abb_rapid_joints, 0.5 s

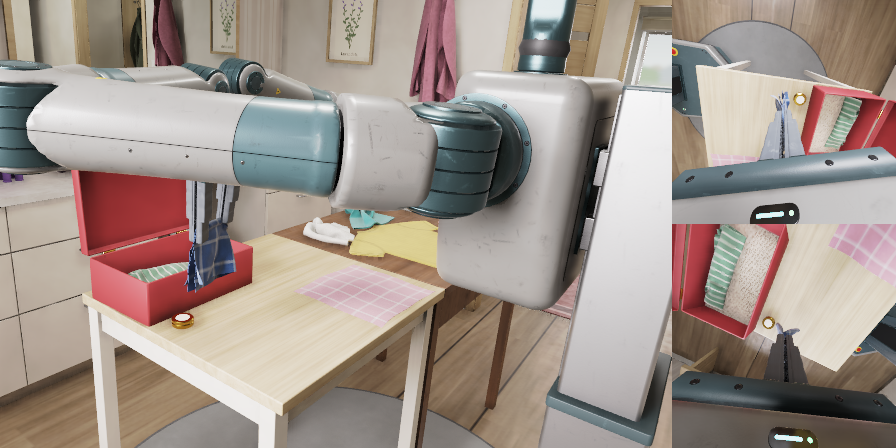R joints 85 6 -75 94 -99 100 157, 574 97 233, 8 8 -99, -95 -31 -10, 3. L joints 94 45 -88 121 88 -86 4, 545 185 222, 13 -8 -99, 95 31 10, 3. Torso joints 720. Base. Camera -161 769 534, 55 -78 -30, -80 -59 7
T_ROB_R: MoveAbsJ [84.5,5.8,-74.9,93.6,-99.0,99.6,157.3], vmax, fine, tool0;
T_ROB_R: g_MoveTo 2.5;
T_ROB_L: MoveAbsJ [93.8,45.3,-88.3,121.2,88.1,-86.1,3.6], vmax, fine, tool0;
T_ROB_L: g_MoveTo 3.2;
Set_torso [720.1];
Set_base [0.0,0.0,0.0];

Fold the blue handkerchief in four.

T_ROB_R: MoveAbsJ [84.8,5.9,-75.1,90.7,-100.8,98.4,157.3], vmax, fine, tool0;
T_ROB_R: g_MoveTo 0.0;
T_ROB_L: MoveAbsJ [93.5,44.0,-88.3,116.6,86.8,-85.6,-3.0], vmax, fine, tool0;
T_ROB_L: g_MoveTo 0.0;
Set_base [-0.1,0.0,0.0];
